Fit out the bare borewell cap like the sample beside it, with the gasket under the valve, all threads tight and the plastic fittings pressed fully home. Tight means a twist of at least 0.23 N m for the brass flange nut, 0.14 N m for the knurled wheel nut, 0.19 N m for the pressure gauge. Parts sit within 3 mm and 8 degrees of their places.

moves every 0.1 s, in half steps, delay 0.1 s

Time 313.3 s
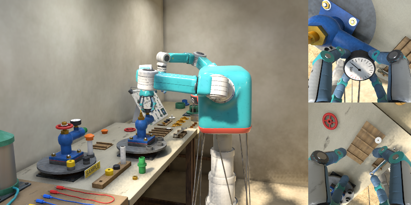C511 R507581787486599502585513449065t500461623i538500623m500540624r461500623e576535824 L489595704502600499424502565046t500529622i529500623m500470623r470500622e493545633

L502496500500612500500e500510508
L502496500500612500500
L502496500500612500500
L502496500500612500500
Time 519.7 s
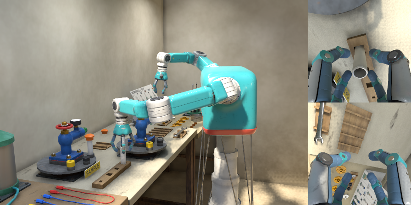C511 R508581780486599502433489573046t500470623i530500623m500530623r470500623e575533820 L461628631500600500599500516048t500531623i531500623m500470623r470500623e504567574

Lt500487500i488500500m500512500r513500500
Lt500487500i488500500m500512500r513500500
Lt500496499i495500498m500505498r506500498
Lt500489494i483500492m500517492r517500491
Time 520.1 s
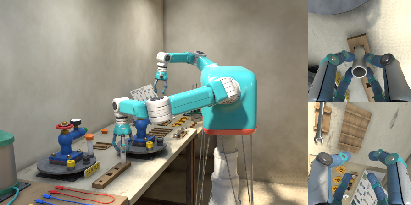C511 R508581780486599502433489573046t500470623i530500623m500530623r470500623e575533820 L461628631500600500599500516023t500517624i519500623m500481623r482500624e504567574

Lt500480486i471500480m500529480r529500479
Lt500475482i465500473m500535473r535500472
L502492500i466500474r534500473
L502480500t500482488i473500482m500528481r528500481
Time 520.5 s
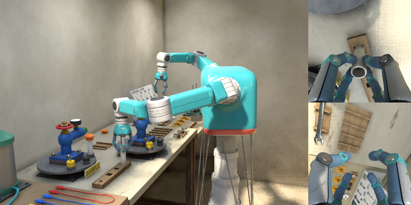C511 R508581780486599502433489573046t500470623i530500623m500530623r470500623e575533820 L461628631500600500599500516018t500515622i516500622m500483622r485500622e504567574

L500466500t500484490i476500485m500525484r525500484
L502456500
L502462500
L502480500
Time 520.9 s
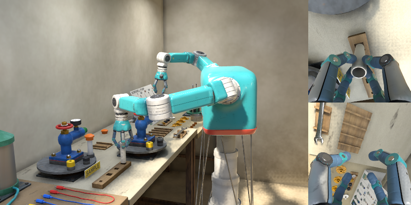C511 R508581780486599502433489573046t500470623i530500623m500530623r470500623e575533820 L461622631500600500599500516019t500515622i516500622m500483622r484500622e504564573

hold
hold
L500466500500498500500
L504436501
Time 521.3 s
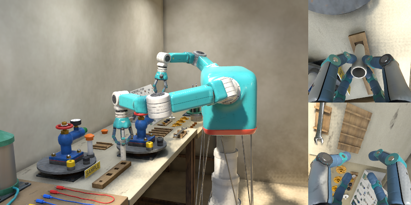C511 R508581780486599502433489573046t500470623i530500623m500530623r470500623e575533820 L461620631500600500599500516019t500515622i516500622m500483622r484500622e504563573

L523424509500496500500
L546432517500492500500
L576448532500490500500
L604466544500488500500
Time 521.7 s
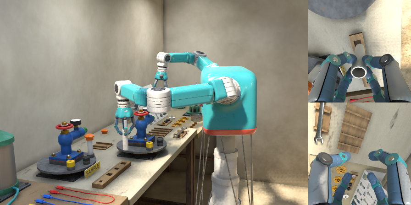C511 R508581780486599502433489573046t500470623i530500623m500530623r470500623e575533820 L466606633500600500598500520019t500515622i516500622m500483622r484500622e504556572

L617482555500486502500
L615488564500484500500t500481489i472500482m500529481r528500481
L602490579502484500500t500482489i474500483m500527482r527500482
L586492596502482500500t500484491i476500485m500526484r525500484
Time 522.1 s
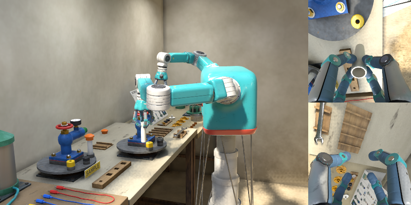C511 R508581780486599502433489573046t500470623i530500623m500530623r470500623e575533820 L489601644499600500596501529018t500515622i516500622m500483622r484500622e503555574

L563492612502482500500
L543490621502484500500
L526492628500486500500
L517498626500486500500
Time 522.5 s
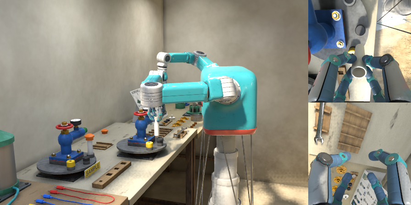C511 R508581780486599502433489573046t500470623i530500623m500530623r470500623e575533820 L503600668499600501591501541019t500515622i516500622m500483622r484500622e496555596

L512508604502490500500t500482489i474500483m500527482r526500482
L509518578502494500500t500480487i471500480m500530479r529500479
L504534542502496501500t500478486i468500477m500533476r532500476
L503544514t500483490i475500484m500527483r526500483
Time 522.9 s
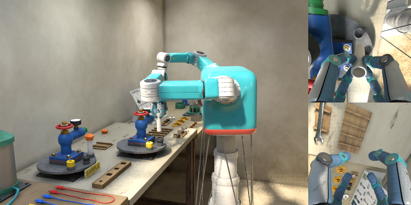C511 R508581780486599502433489573046t500470623i530500623m500530623r470500623e575533820 L505602691499600501588500548018t500515622i516500622m500483622r484500622e496555619

L502530500t500484491i476500485m500525484r525500485
L501510498
L502498500500498500500
hold
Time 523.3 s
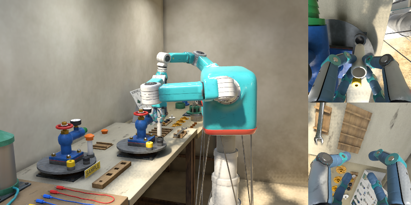C511 R508581780486599502433489573046t500470623i530500623m500530623r470500623e575533820 L505609692499600501587501549019t500515622i516500622m500483622r484500622e497558620

hold
L500498498
hold
L504502507
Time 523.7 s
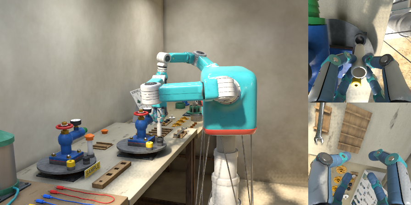C511 R508581780486599502433489573046t500470623i530500623m500530623r470500623e575533820 L505609692499600501587501549019t500515622i516500622m500483622r484500622e497558620

L507510521
L508514525
L505512513
L502510501
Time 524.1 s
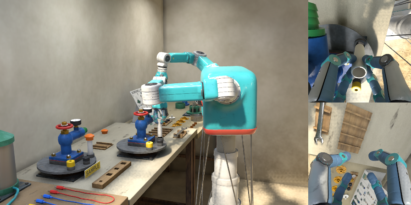C511 R508581780486599502433489573046t500470623i530500623m500530623r470500623e575533820 L506611696499600501587501549019t500515622i516500622m500483622r484500622e497560624

L501510498
L500512500
L500516502
L502518500
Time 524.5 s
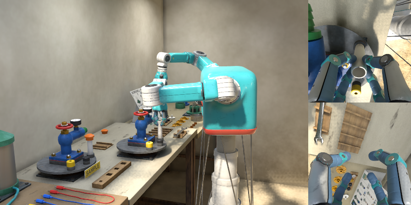C511 R508581780486599502433489573046t500470623i530500623m500530623r470500623e575533820 L506614696499600501587501549019t500515622i516500622m500483622r484500622e498561624

L502518500
L502516500
L502518500t500482489i474500483m499527482r527500482
L501520498t500480487i471500480m499530479r530500479
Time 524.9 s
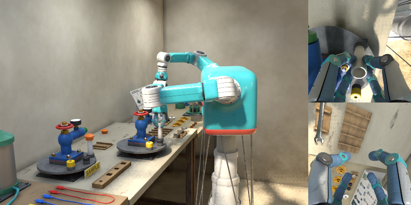C511 R508581780486599502433489573046t500470623i530500623m500530623r470500623e575533820 L506617696498600502587501549018t500515622i516500622m500483622r484500622e498563624

L500522498t500477485i468500477m500532477r533500476
L499522496500500498500t500476484i467500475m500533475r534500474
hold
L500518500
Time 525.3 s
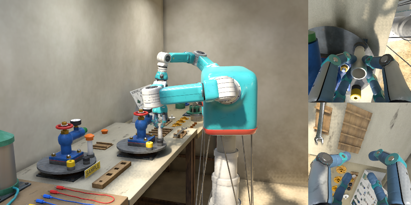C511 R508581780486599502433489573046t500470623i530500623m500530623r470500623e575533820 L506617696499600502587500549018t500514621i516500621m500483621r485500622e498563624

L500512500
L500508500
L500504500
L500502500
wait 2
L500498500
L500494500
hold
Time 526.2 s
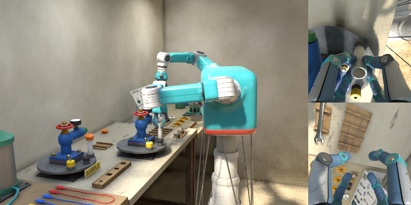C511 R508581780486599502433489573046t500470623i530500623m500530623r470500623e575533820 L506617696499600502587500549018t500515621i516500621m500483621r485500622e498563624

L502494500t500481489i473500483m500527483r528500482
Li473500482m500528482r528500481
Lt500479486i470500478m500531478r531500477
Lt500476483i467500474m500534474r534500473
hold
Lt500481489i473500483m500527483r527500482
Lt500494497i490500495m500510495r510500495
Lt500501500i501500500m500499500r499500500
Lt500502500i502500500m500498500r498500500
Lt500503500i503500500m500497500r497500500
Lt500504500i503500500m500497500r497500500
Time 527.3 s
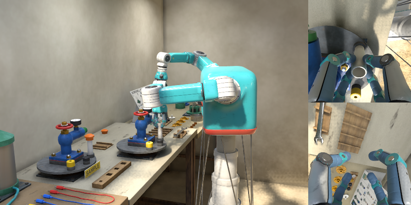C511 R508581780486599502433489573046t500470623i530500623m500530623r470500623e575533820 L506616696499600502587500549023t500517622i518500622m500481623r482500623e498563624

Lt500510500i509500500m500491500r490500500
Lt500509501
Lt500507501i507500501
Lm500497501
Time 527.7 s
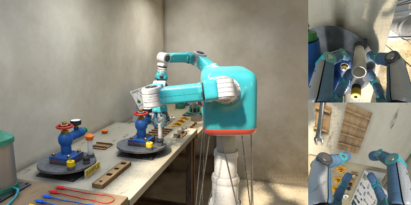C511 R508581780486599502433489573046t500470623i530500623m500530623r470500623e575533820 L506616696499600502587500549039t500526623i526500622m500474622r474500623e498563624

hold
Lt500501500i501500500
Li501500500
hold
L500494500
L502480500
L502464500
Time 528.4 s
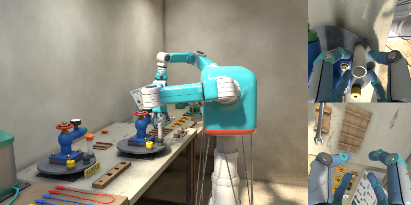C511 R508581780486599502433489573046t500470623i530500623m500530623r470500623e575533820 L506616696499600502587500549044t500528623i528500623m500472623r472500623e498563624

L502458500
L502460500
L502476500
hold
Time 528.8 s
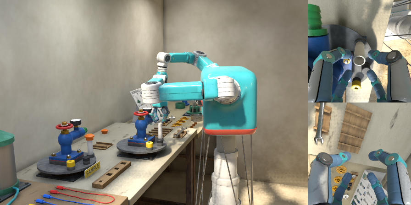C511 R508581780486599502433489573046t500470623i530500623m500530623r470500623e575533820 L506608696499600502587500549044t500528623i528500623m500472623r472500623e497558624

hold
hold
L501470498
L500440490500500502500
L496418468499500504500
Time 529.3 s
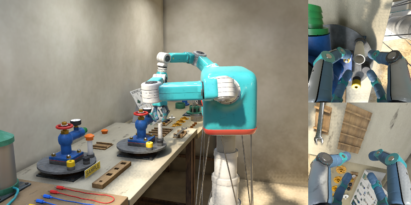C511 R508581780486599502433489573046t500470623i530500623m500530623r470500623e575533820 L506606696499600502587500549044t500528623i528500623m500472623r472500623e497557624

L492410444499500504500
L485422417499500504500e495442421
L480444396e499452397
L479466384501500504500
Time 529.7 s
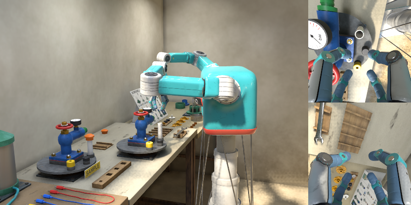C511 R508581780486599502433489573046t500470623i530500623m500530623r470500623e575533820 L504589685496600501587503549044t500529623i528500623m500472623r472500623e496545613

L478482380
L478490378499500504500
L478492378
L478494378499500504500
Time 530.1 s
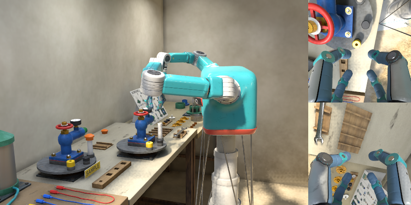C511 R508581780486599502433489573046t500470623i530500623m500530623r470500623e575533820 L498584656493600502587505549044t500529623i528500623m500472623r472500623e501543580

L478494378499500504500
L478494378499500504500
L478492378
L478492378499500502500e588484406
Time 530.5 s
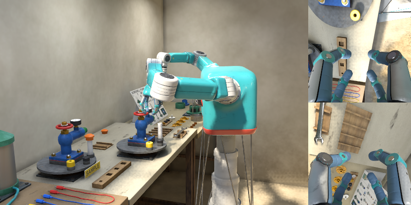C511 R508581780486599502433489573046t500470623i530500623m500530623r470500623e575533820 L494583632490600502587507549044t500529623i528500623m500472623r472500623e511543562

L476494378499500504500
L477494382499500504500
L480494387499500504500
L483494409
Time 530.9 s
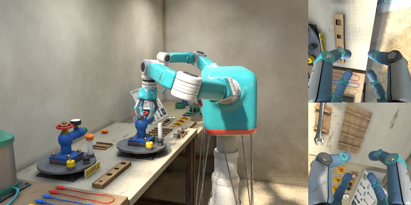C511 R508581780486599502433489573046t500470623i530500623m500530623r470500623e575533820 L489582606488599502587510549044t500529623i528500623m500472623r472500623e531540544

L488494437499500502500
L494496468
L500498490
hold
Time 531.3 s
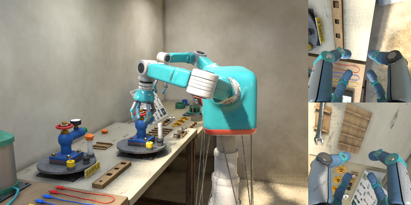C511 R508581780486599502433489573046t500470623i530500623m500530623r470500623e575533820 L486582592486599501586511549044t500529623i528500623m500472623r472500623e542538538

hold
hold
B500500507
B500500518
B500500533
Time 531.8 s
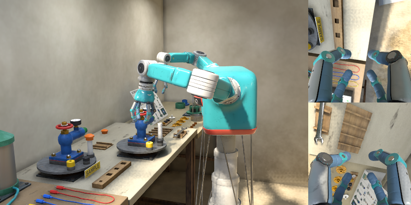C511 R507581780486599502433489573046t500470623i530500623m500530623r470500623e574533820 L487582591486599501586511549044t500529623i528500623m500472623r472500623e542538538

R501496498 L503496497 B500501546
B500502556
L500498498 B500503565
B500505571
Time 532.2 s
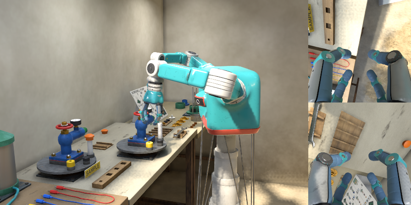C511 R496581770486599500424489565046t500470623i530500623m500530623r470500623e557533818 L498581580486599499580512559044t500529623i528500623m500472623r472500623e559537534

R500498498 L502498500 B500507574
B500509575
B500510575
B501513572
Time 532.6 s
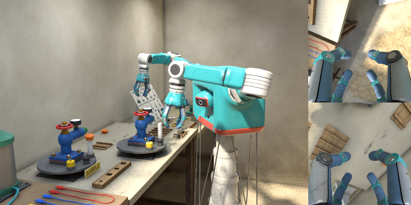C511 R477581749486599497412489547046t500470623i530500623m500530623r470500623e527534809 L520581564487599497565511575044t500529623i528500623m500472623r472500623e590537532

B502515567
B502517556
B502518543
R501498504 B502520532
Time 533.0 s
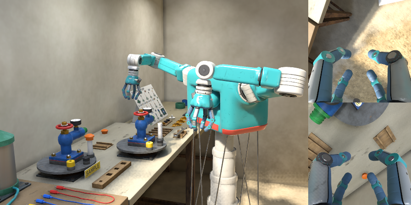C511 R464581726487599494405489528046t500470623i530500623m500530623r470500623e501534794 L543582553487599494549511586044t500529623i528500623m500472623r472500623e618537536

B501521518
R502498501 L498498500 B500522506
hold
hold
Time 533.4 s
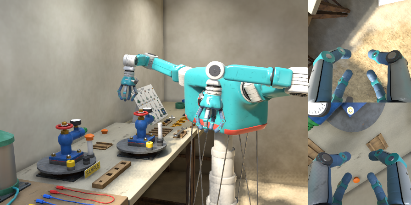C511 R461581718488599494403489523046t500470623i530500623m500530623r470500623e493533789 L550581551488599493544511589044t500529623i528500623m500472623r472500623e626537538

R500498500 L500498500
hold
hold
hold
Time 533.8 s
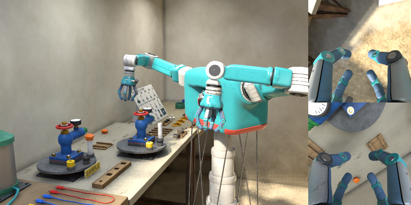C511 R460581718488599493403489522046t500470623i530500623m500530623r470500623e493533789 L550582551488599493543511589044t500529623i528500623m500472623r472500623e626538538

hold
hold
R486514520500502500500t500495500i504500500m500505500r496500500 B500500500
R471532542500504498500t500490500i510500500m500510500r490500500
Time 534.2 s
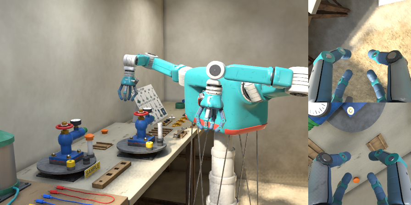C511 R460581718488599493403489522046t500470623i530500623m500530623r470500623e493533789 L550581551488599493543511589044t500529623i528500623m500472623r472500623e626537538

R456548565501508496500r491500500
R445560578501514496500
R440566583501516496500
R441568585501516496500
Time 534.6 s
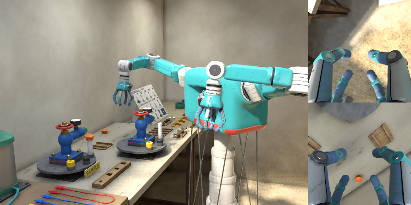C511 R451591730490599494404492528064t500461623i539500623m500538623r462500623e497535793 L550581551488599493543511589044t500529623i528500623m500472623r472500623e626537538

R439568587503518495500
R439568585502520493500
R438568583502520493500
R438568583503518495500
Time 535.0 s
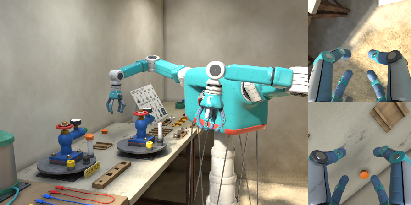C511 R438607749494600497409496541066t500461623i540500623m500539623r461500623e497539794 L550581551488599493543511589044t500529623i528500623m500472623r472500623e626537538

R441568585503518495500
R441568585501518496500e469542477
R442570583501516498500e464550470
R445568576503512497500e463556460
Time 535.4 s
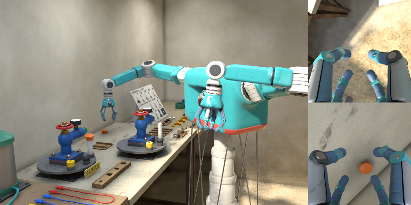C511 R425622767499600498415500553066t500461623i540500623m500539623r461500623e491548791 L550581551488599493543511589044t500529623i528500623m500472623r472500623e626537538

R461560557503508497500
R474546537
R488524519
R498506507
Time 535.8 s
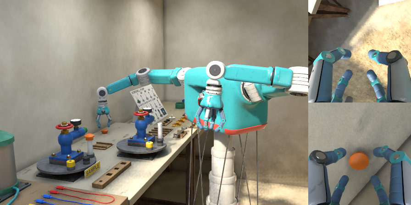C511 R416636779501600500418501558066t500461623i540500623m500539623r461500623e484559783 L550581551488599493543511589044t500529623i528500623m500472623r472500623e626537538

hold
hold
hold
hold
R500496502
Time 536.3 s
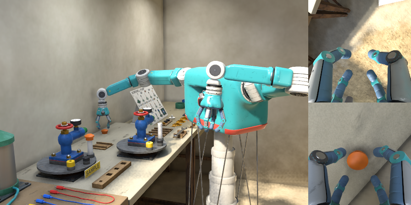C511 R416637780500600500418500558066t500461623i540500623m500539623r461500623e484560782 L550581551488599493543511589044t500529623i528500623m500472623r472500623e626537538

R500494502
hold
hold
hold
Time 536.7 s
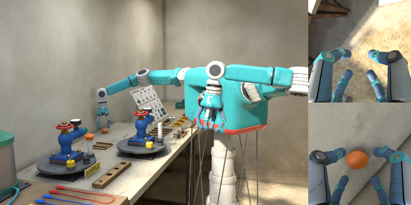C511 R416636780500600500418500558066t500461623i540500623m500539623r461500623e484560782 L550581551488599493543511589044t500529623i528500623m500472623r472500623e626537538

R503514505
R506532509
R506538507500502500500
R503532503
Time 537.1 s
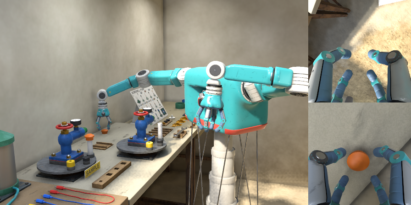C511 R416640781500600500418500558066t500461623i540500623m500539623r461500623e484562782 L550581551488599493543511589044t500529623i528500623m500472623r472500623e626537538

R502522501
R502516500
hold
hold
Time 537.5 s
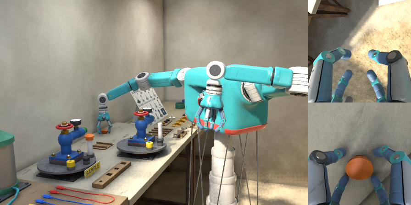C511 R416646782500600500419500559066t500461623i540500623m500539623r461500623e483565781 L550581551488599493543511589044t500529623i528500623m500472623r472500623e626537538

hold
Rt500508500i491500500m500492500r508500500
R500498502t500512500i488500500m500488500r512500500
Rt500512500i487500500m500488500r512500500
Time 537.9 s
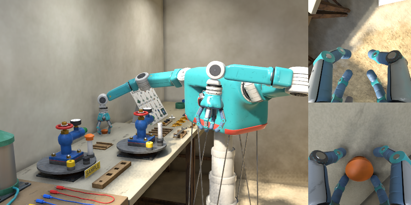C511 R416646782500600500419500559064t500462623i539500623m500539623r462500623e483565781 L550581551488599493543511589044t500529623i528500623m500472623r472500623e626537538

Rt500512500i487500500m500488500r512500500
Rt500503499i495500498m500496499r504500499
Rt500512496i482500493m500483494r517500494
Rt500521490i470500483m500470484r529500484
